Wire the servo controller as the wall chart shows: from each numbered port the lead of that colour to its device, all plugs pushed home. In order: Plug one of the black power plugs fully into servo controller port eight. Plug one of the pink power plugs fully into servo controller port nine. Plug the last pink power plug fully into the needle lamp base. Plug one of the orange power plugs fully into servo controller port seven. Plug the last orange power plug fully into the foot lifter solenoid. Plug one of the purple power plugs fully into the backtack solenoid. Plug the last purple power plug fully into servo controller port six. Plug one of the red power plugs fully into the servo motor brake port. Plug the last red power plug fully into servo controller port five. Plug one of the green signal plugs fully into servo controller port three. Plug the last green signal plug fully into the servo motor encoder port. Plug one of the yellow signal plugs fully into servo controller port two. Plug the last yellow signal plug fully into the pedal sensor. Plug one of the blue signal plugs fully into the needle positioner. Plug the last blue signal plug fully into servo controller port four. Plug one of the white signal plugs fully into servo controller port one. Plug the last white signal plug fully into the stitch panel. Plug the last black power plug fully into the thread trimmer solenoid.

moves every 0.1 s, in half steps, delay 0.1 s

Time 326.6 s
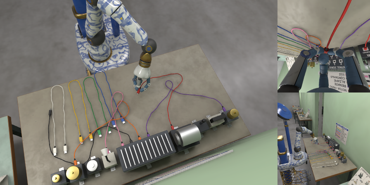C567 R506746359483583447571473435013t500494645i509515642m518490595e457654432

R525494434500464500500
R527496432500462500500
R529496432498462498500
R529496432498464498500
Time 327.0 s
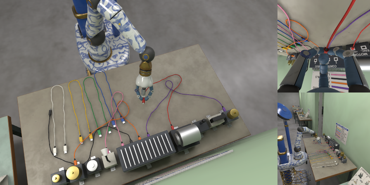C567 R513745345498583445586474456013t500494645i509515642m518490595e458655427

R529498430500464498500
R529498428500462498500
R530500422498462498500
R532502419498466500500
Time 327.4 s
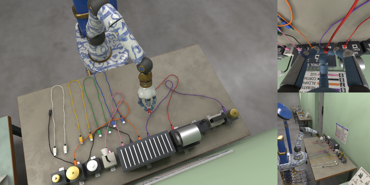C567 R519744330512584446594473480013t500494645i509515642m518490595e461657420

R523504438500476500500
R513502465500488498500
R505500486
hold
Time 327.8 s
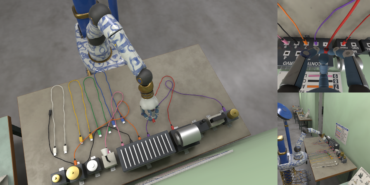C567 R524745319520584449596473494013t500494645i509515642m518490595e462662409

hold
hold
hold
R506520494496496498500
R511542485494494496500
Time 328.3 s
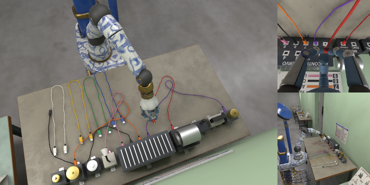C567 R524745318521583448596473494013t500494645i509515642m518490595e462662409

R512558477496496496500
R512560475496496496500
R512552475496496496500
R510538473
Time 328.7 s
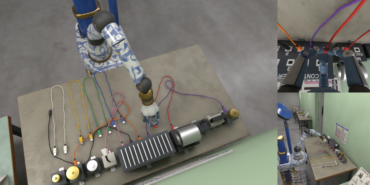C567 R527757314524581446595470499013t500494645i509515642m518490595e466665404

R508522475
R506510477
R505502484
R503500492
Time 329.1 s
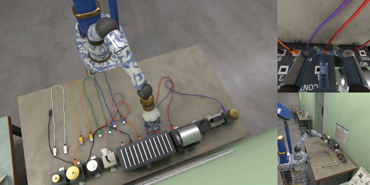C567 R529761308525580446595470499013t500494645i509515642m518490595e469670398

hold
hold
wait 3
R500498498
hold
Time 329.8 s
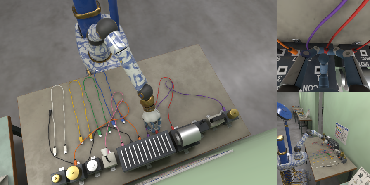C567 R529761308525580446595470500013t500494645i509515642m518490595e469670398

R500500494
R501500492
R503500492
R504498494
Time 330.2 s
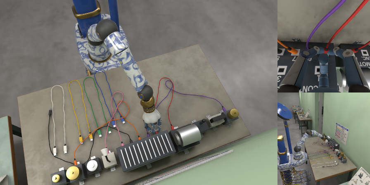C567 R529761307525580446595470500013t500494645i509515642m518490595e469671397

R503498490
R505500486
R505500486
hold
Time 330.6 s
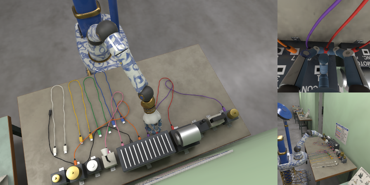C567 R530761305525580446595470499013t500494645i510514642m518490595e469672396

hold
hold
R505502492
hold
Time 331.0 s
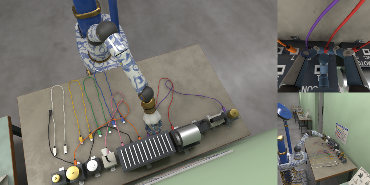C567 R530761305525580446595470499013t500494645i511513642m518490595e469672395

hold
R504500494
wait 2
R506500494
R505498492
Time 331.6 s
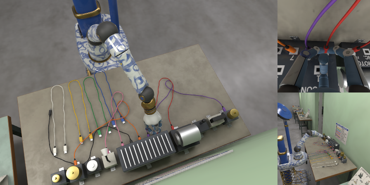C567 R530761305525580446595470499013t500495644i512513642m518490595e469672395

R505498492
hold
hold
Rt500482503i515507500
Rt500481501i518506501
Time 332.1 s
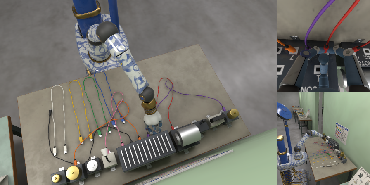C567 R530761304525580446595470499013t500494644i512512643m518490595e469673395

Rt500481501i520506502
Rt500490498i510503503
Rt500498497i499500502
Ri494499501
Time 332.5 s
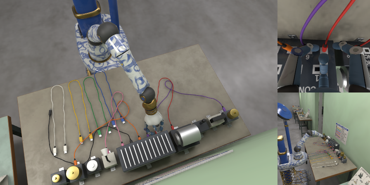C567 R531760304525580446595470499037t500477643i531518645m518490595e470673395

Ri494498500
Rt500499499i496498500
Rt500498499i498499500
Rt500498498
Rt500498498
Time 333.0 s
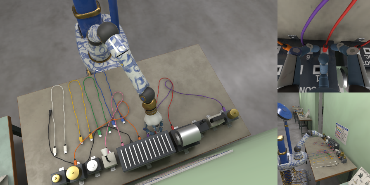C567 R531761304525580446595470499032t500478640i525516645m518490595e470673395

Rt500498498
hold
R497502510504506502500t500498499
R494502521508510503500t500498498
R494502523508512503500t500498498
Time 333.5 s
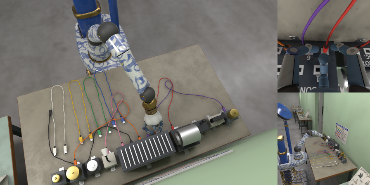C567 R530761305523581447595470496033t500477637i524516645m518490595e470673395

R496500520506510504500
R497500512i500499501
hold
R500500500
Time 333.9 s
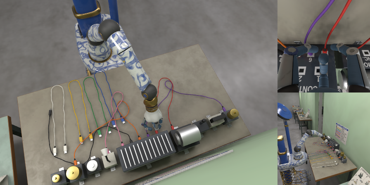C567 R529761309519584448596472490034t500476635i525515646m518490595e471672397

Ri500499501
Rt500504499i492495501
Rt500519504i484490498
Rt500518505i482489496
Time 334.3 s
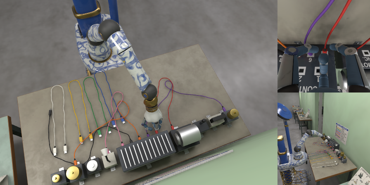C567 R529761309519584449596473490029t500478635i521513647m518490595e472672397

Rt500515503i481489493
Rt500505503i483490492
Rt500510498i480488489
Rt500516492
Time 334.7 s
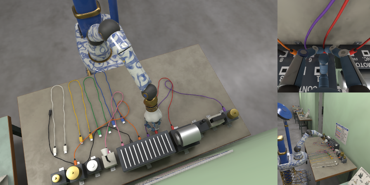C567 R529761309519584449596473490010t500491643i508505645m518490595e472672397

Rt500519487
Rt500518488
hold
Rt500515489
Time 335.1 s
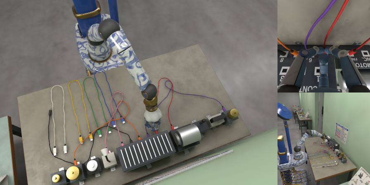C567 R529761309518584449596473490009t500493643i507506646m518490595e471671397

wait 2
R504496494
R503494492
R505494492
R505494492
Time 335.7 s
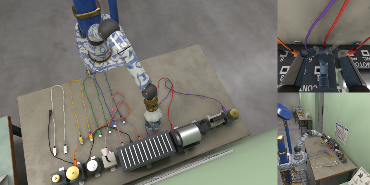C567 R529761309518584449596473490009t500493643i507506646m518490595e471671397

hold
hold
hold
R505500488
R507500485
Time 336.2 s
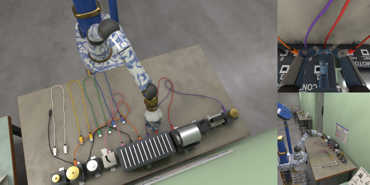C567 R530760309518584449596473490009t500493643i507507646m518490595e471671397

R507500481
R507500483
R507500483
R507500481
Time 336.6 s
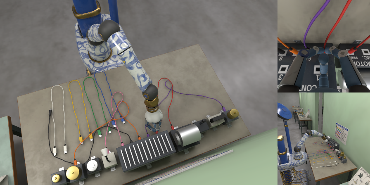C567 R530760308518584449596473490009t500493643i507507646m518490595e472672396

hold
hold
hold
Rt500482500i512507499
Rt500481501i512506499
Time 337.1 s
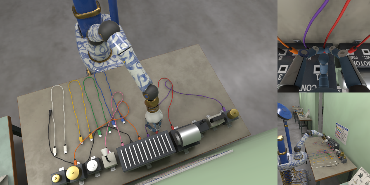C567 R530760308518584449596473489010t500492643i508506646m518490595e472673396

Rt500481500i511508498
Rt500492499i510508497
Rt500502499i514509500
Rt500506500i510505503
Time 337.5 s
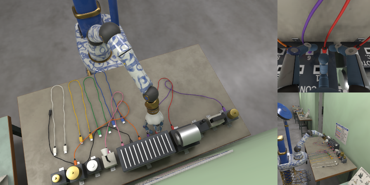C567 R531760306518584449596473490032t500472643i520513643m518490595e472673395

Rt500506500
Ri501499502
Ri499499501
hold
hold
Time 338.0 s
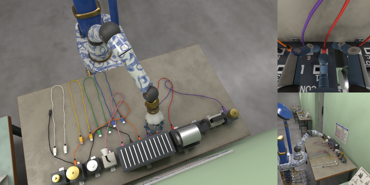C567 R531760306519584448596473490035t500479642i530517647m518490595e472673395

R500492504t500501499
R497482510
R494468521
R488458531
R482452548
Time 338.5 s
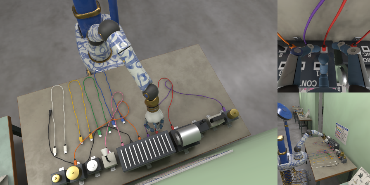C567 R531758307519584448596472490034t500480641i529517647m518490595e471671398

R478454560
R478464560
R480476554
R485488537
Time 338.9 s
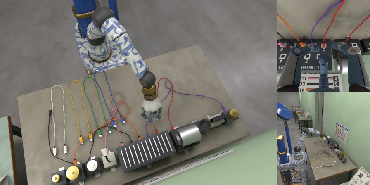C567 R526747319519583448596472490034t500480641i529517647m518490595e465663408

R492496521
R499500508
hold
hold
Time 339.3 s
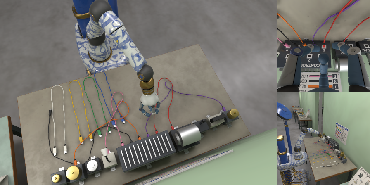C567 R524746325519583448596472490034t500480641i529517647m518490595e463660413

hold
R478494502t500500492i489493486m478513530
R452490506t500497492i491495486m466519536
R425492510t500496493i494497489m469518528
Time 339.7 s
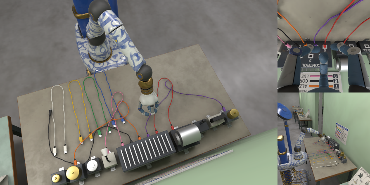C567 R521745325519584448596473490021t500481637i522513639m509495612e462660413

R409500511m477513513
R399504512t500499499
R399508512
R399510512
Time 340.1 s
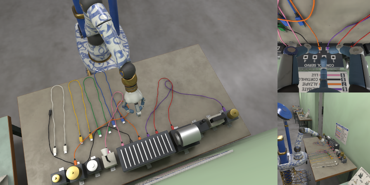C567 R504745327519583448596472490029t500477632i520512633m482510632e452656421

R399510512
R399510512
R401512511500500502500
R399512512
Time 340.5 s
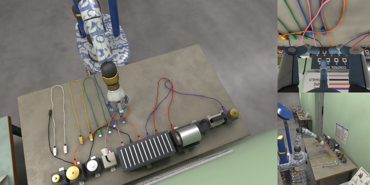C567 R480747330519583448595472490030t500477632i520512633m480511632e446653428

R403512511
R425510510
R450506506
R474504502
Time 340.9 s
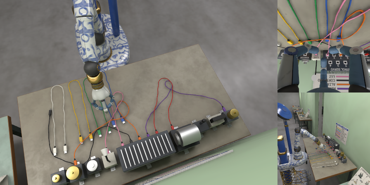C567 R463749332519583448596472490030t500477632i520512633m480511632e443653432

hold
hold
hold
hold
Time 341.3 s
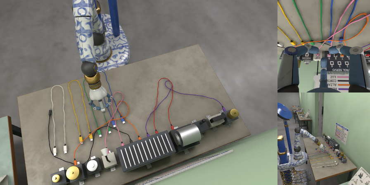C567 R460750332519583448596473490030t500477632i520512633m480511632e442653432

B500502500
B500509500
B501520500
B501530500
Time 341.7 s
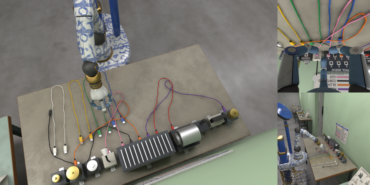C567 R462750333519583448596473490030t500477632i520512633m480511632e444653433

B501539500
B501545500
B502549500
B502550500
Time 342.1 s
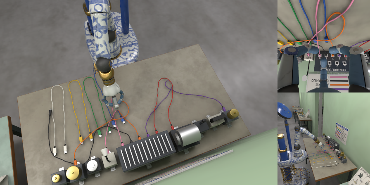C567 R479750338518583448596473490030t500477632i520512633m480511632e458653438

B501548500
B501545500
B501538500
B501530500
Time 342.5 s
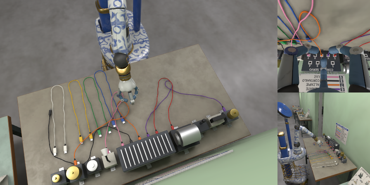C567 R498750345518583448596473490030t500477632i520512633m480511632e478653444

B501520500
B500510500
hold
hold
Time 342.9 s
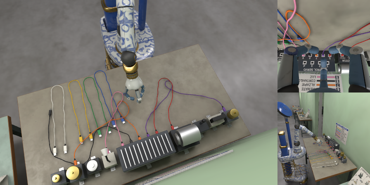C567 R505750347518583448596473490030t500477632i520512633m480511632e487653447

hold
Ri492495503m508495503
Ri507504507m511494503
Ri510505507m518490487
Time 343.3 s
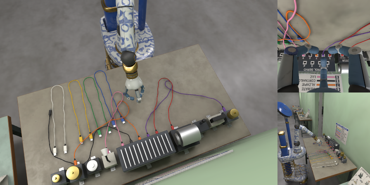C567 R504750347518583448596473490026t500477632i517510635m483509635e487653447

Ri514508507m519489483
Ri510506506m517490482
Ri508505505m514492480
Ri505503503m512493480
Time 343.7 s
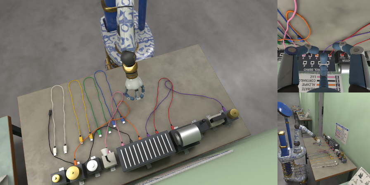C567 R504750347518583448596473490028t500477632i532518644m505497617e486653447

Rm510494482
Rm507496488
hold
Rm502499497
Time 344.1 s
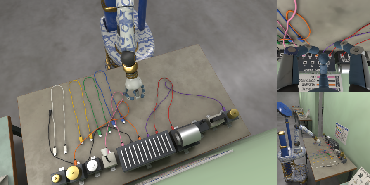C567 R504750347518583448596473490039t500477632i535520646m516491598e486653447

hold
Rt500503504
Rt500516507
Rt500522499
Rt500525493
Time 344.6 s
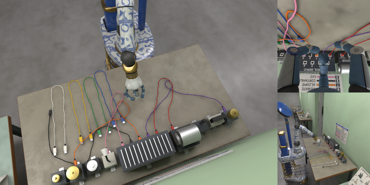C567 R504750347518583448596473490037t500482637i535520646m518490595e486653447

Rt500524489
hold
hold
Rt500502499
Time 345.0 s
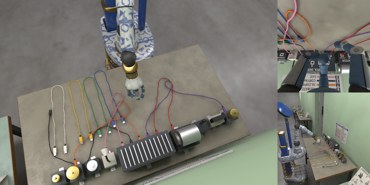C567 R504750347518583448596473490033t500513628i535520646m518490595e486653447

Rt500501500
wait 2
R470498506504500502500
R439496515510500503500
R417496520514500505500
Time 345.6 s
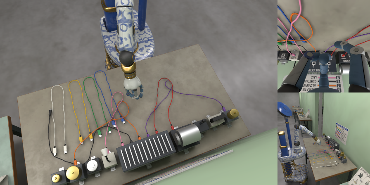C567 R500750348518585450596474490034t500514628i535520646m518490595e486653448

R406498525517500507500
R400502528519500507500
R398504530519500507500
R400508530519500507500
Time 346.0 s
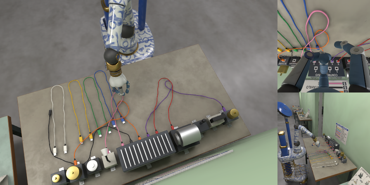C567 R483750353515590459597478488034t500514628i535520646m518490595e484652448

R402510531519500509500
R402514533519502509500
R404514535519502507500
R405518537519500507500
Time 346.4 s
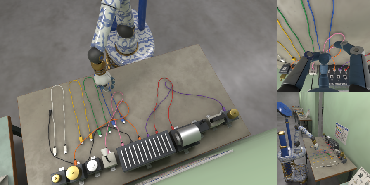C567 R459752361510595472598485485034t500514628i535520646m518490595e481653445

R405522537519500509500
R409526539519500509500
R409528541519500509500
R411532543517500507500
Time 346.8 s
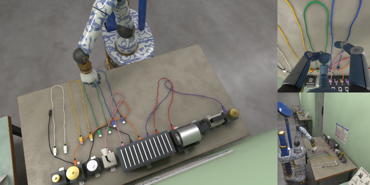C567 R439757369506599485598492484034t500514628i535520646m518490595e477655438

R415532542517502507500
R438524533513502507500
R463516519508500505500
R485508509
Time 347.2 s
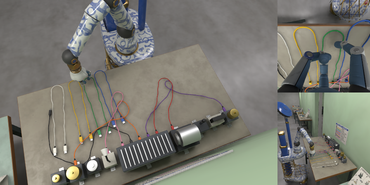C567 R424763377502600495598497483034t500514628i535520646m518490595e471657431

hold
hold
hold
R500512502
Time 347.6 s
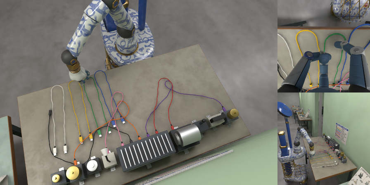C567 R423763378501600496598498483034t500514628i535520646m518490595e470658431

R500524504
R500528504
R500522502
R498514506
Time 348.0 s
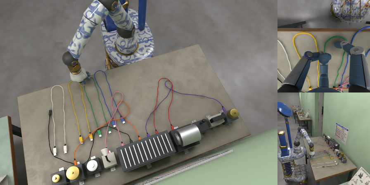C567 R423768378501600496598498483034t500514628i535520646m518490595e469659429

R495506514
R490506523i502500502
R488506531i507498503
R487506537i512497504
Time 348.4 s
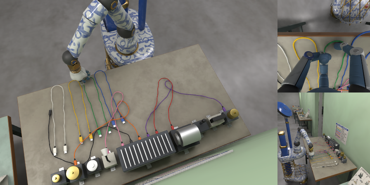C567 R422769382501600496598498482032t500514628i530522645m518490595e469658429

R485506541i516495504
R487508535i521494503
R492512525i526495501
R495514516i514500500
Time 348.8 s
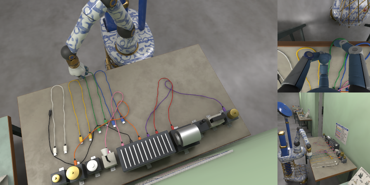C567 R419770389502600496598498482037t500514628i543516649m518490595e468658433

R495510514i495504499
R493510517i487505499
R493510519i488503499
R492508525i493501499
